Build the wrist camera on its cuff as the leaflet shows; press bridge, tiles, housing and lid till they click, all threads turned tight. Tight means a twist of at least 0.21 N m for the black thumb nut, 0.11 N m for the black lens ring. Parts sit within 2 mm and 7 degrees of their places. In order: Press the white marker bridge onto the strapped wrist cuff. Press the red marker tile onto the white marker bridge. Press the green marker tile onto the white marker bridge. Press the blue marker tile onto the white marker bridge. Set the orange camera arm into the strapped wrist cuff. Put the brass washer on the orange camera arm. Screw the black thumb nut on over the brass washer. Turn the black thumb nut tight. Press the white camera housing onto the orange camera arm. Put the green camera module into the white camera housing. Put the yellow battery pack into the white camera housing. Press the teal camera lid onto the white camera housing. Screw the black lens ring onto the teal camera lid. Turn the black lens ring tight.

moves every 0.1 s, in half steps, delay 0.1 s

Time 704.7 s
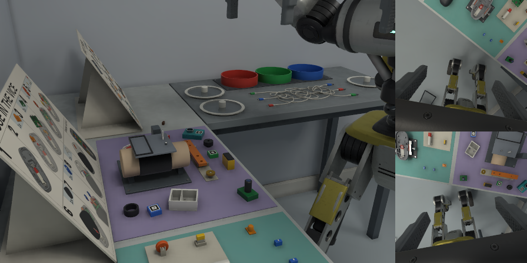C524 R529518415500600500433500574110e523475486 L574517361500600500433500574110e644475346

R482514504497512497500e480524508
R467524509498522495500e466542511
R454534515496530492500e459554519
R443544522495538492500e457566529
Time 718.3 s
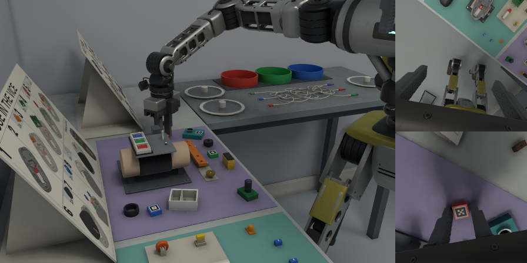C524 R478610493500600500552500585023e527527537 L574517361500600500433500574110e644475346

hold
R500498500
R500486500500498500500
R500470496
R498454482500494500500
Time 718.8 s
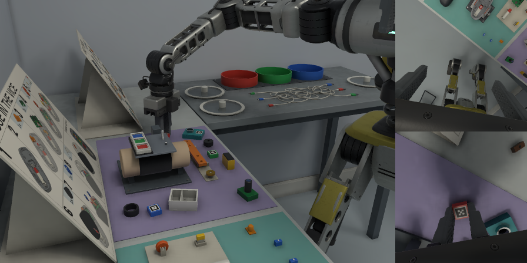C524 R478607492500600500552500586023e527527538 L574517361500600500433500574110e643475346

R497440467500488500500
R495426449500480500500
R496418437500476500500
R494418430500472500500
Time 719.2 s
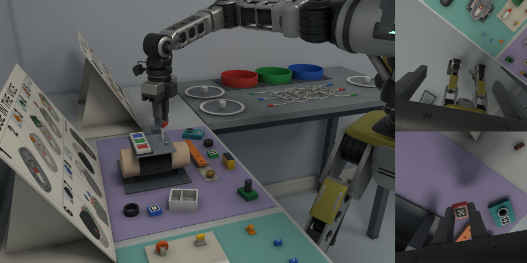C524 R477592483500600500540500592023e525527536 L574517361500600500433500574110e643475346

R494426423500470500500
R494446412501466498500e452494444 Le501500498
R492466401501462498500
R490476394500458500500
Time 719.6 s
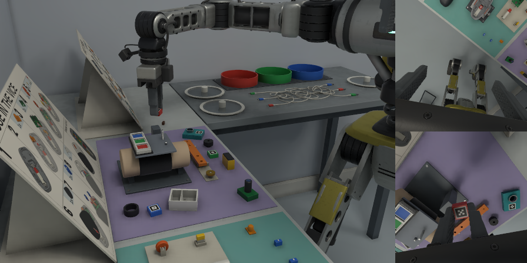C524 R475580464500600500516500599023e515526524 L574516361500600500433500574110e643475346

R493484393500458500500
R491490392499458502500
R490496394499458502500
R493508408500462500500
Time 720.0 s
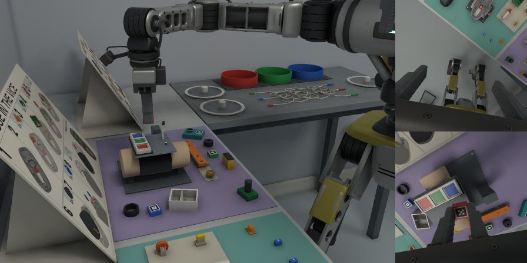C524 R473577441500600501484499599023e506526505 L574517361500600500433500574110e643475346

R493516425500470500500
R495524449497480501500
R498524471497490501500
R500516489500496500500
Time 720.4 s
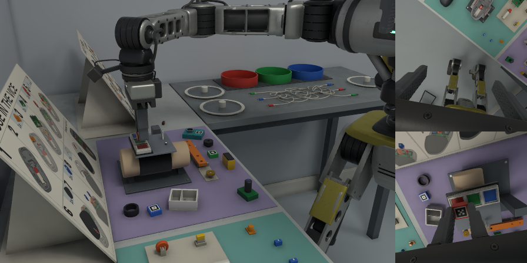C524 R472582429500600500468500595023e504527494 L574517361500600500433500574110e643475346

hold
hold
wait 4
R499498502
hold
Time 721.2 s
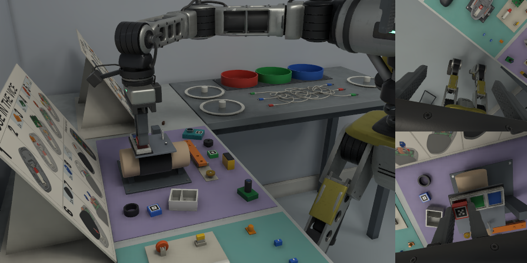C524 R472582429500600500468500595023e503527494 L574517361500600500433500574110e643475346

R500500500
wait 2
R500504500
R499510497
R499512497
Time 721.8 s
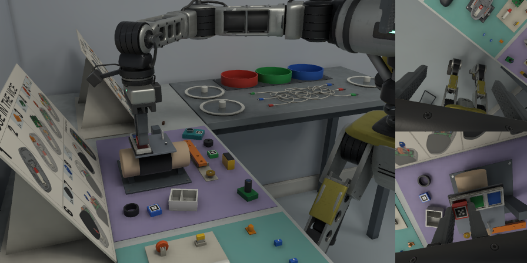C524 R472583429500600500468500595023e503528494 L574517361500600500433500574110e643475346

R500510500
R500506500
R500506500
R500510500
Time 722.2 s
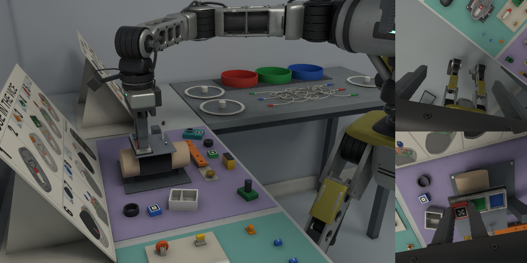C524 R472584429500600500468500595023e503528493 L574517361500600500433500574110e643475346

R500518500
R500524500
R502530501
hold
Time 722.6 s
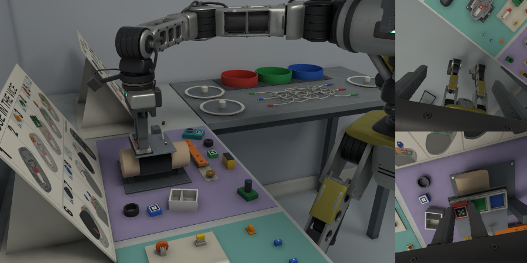C524 R472585429500600500468500595023e503529493 L575516362500600500433500574110e643475346

hold
R500518500
R500508500
R500502500
R500496500
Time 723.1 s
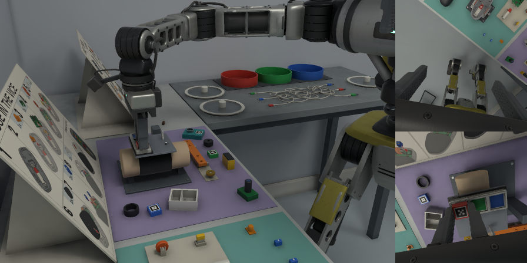C524 R472585429500600500468500595023e503529494 L574517361500600500433500574110e643476346

hold
hold
hold
R500496500500500500510
R500496500500500500508
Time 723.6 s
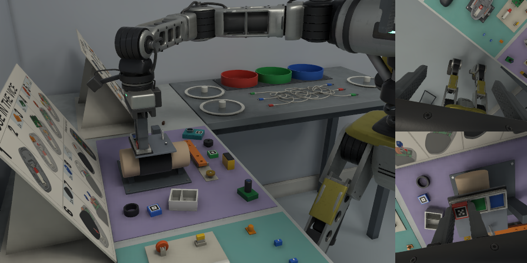C524 R472585429500600500468500595024e503528494 L574516361500600500433500574110e643475346

hold
hold
R502494501
R504480501
